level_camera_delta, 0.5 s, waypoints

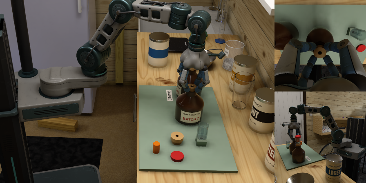R 232 769 1230, 0 100 0, -71 0 -71, 35, tips 0 -28 156, 27 0 157, 0 26 157, -27 0 157. Base. Camera 938, 1 55 84, 100 -3 0

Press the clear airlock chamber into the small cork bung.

R496474484494500489521t500490500i511500500m500511500r489500500
